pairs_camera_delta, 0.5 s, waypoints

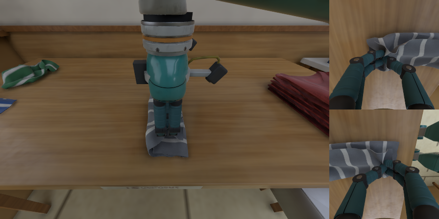R 4 32 240, 0 74 67, 3 67 -74, 0, tips 0 -2 144, 12 7 145, -12 9 146. L 0 -84 369, 0 75 67, 0 67 -75, 0, tips 0 3 145, 12 -7 146, -12 -8 145. Base. Head 0 42. Camera 1051, 0 -74 -67

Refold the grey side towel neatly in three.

R: position x=+0 y=+9 z=+7 rotation rx=-0.1 ry=+0.0 rz=+0.0 thumb thumb_x=+0 thumb_y=+25 thumb_z=-16 index index_x=+0 index_y=-17 index_z=-8 middle middle_x=+0 middle_y=-20 middle_z=-9 | L: position x=+0 y=+9 z=+8 thumb thumb_x=+0 thumb_y=-25 thumb_z=-17 index index_x=+0 index_y=+19 index_z=-10 middle middle_x=+0 middle_y=+18 middle_z=-9 | base forward=+0 left=+0 turn_left=+0.0
